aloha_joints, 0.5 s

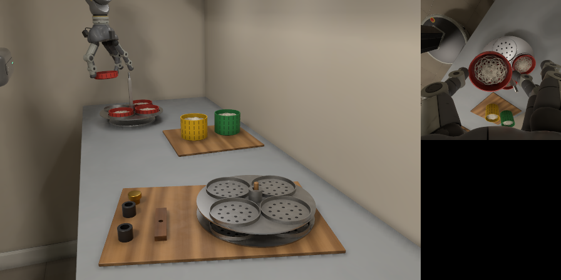R joints -31 34 14 102 -25 53 4, 462 373 220, -1 0 -100, 84 54 0, 92, tips 0 -60 176, 30 108 169, 0 55 178, -30 108 169. Torso joints 917. Base. Camera 277 -1125 434, 37 87 -33, 92 -39 -1
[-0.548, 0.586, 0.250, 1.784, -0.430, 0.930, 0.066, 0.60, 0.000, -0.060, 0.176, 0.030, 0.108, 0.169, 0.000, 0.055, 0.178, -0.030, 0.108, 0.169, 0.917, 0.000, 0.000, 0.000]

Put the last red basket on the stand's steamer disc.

[-0.575, 0.838, 0.270, 1.616, -0.526, 0.846, -0.120, 0.51, 0.000, -0.056, 0.177, 0.030, 0.108, 0.169, 0.000, 0.049, 0.178, -0.030, 0.108, 0.169, 0.917, 0.000, 0.000, 0.000]
